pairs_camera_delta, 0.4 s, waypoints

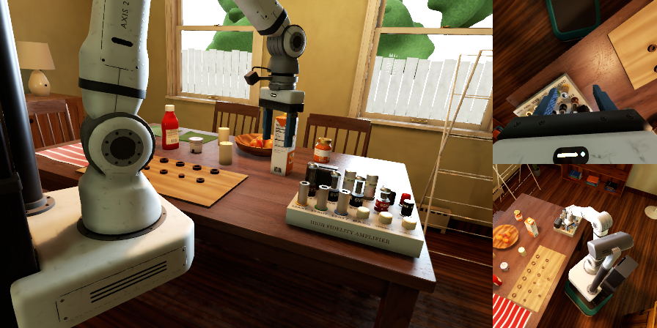R 77 -64 728, -6 94 32, -59 -30 75, 70. Base. Camera 400, 6 -94 -32

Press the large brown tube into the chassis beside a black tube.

done
